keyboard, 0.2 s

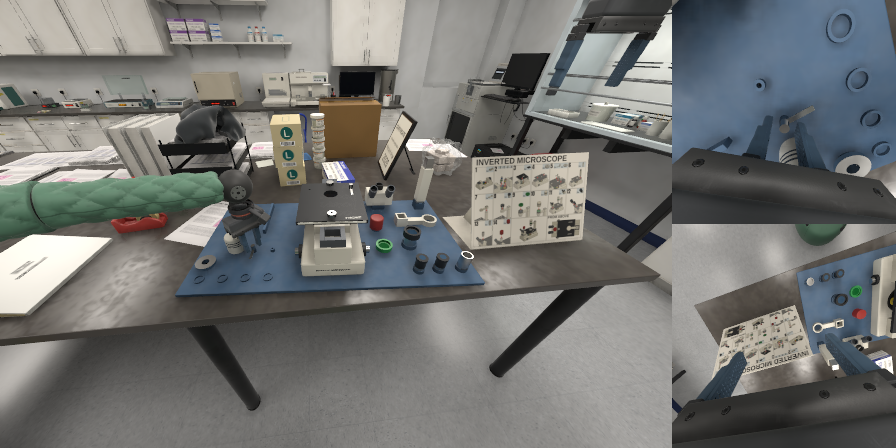R 511 39 542, 0 100 0, -100 0 -3, 110. L -269 486 535, 0 100 0, -66 0 -75, 32. Base. Head -1 36. Camera 1416, 0 60 80, 100 0 0

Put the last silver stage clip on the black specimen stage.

L> f1 x32
